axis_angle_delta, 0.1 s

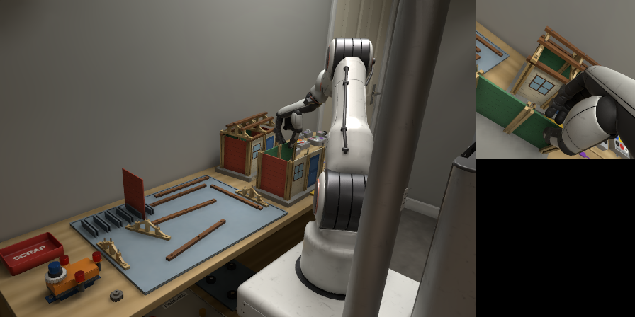R 566 -514 164, 4 1 -100, 100 4 4, 16, tips 22 48 177, 34 85 178, 8 85 178, -13 56 91, -30 56 84. Base. Camera -208 623 616, 63 -69 -36, -73 -68 4

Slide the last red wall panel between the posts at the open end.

position: 0.2 0.8 2.4; rotation: 0.13 0.09 0.99 0.5; gripper: 1.6; thumb: 0.0 -0.1 0.0; index: 0.0 0.0 0.0; middle: 0.0 -0.1 0.0; ring: -0.1 0.1 0.1; little: 0.0 0.0 0.0
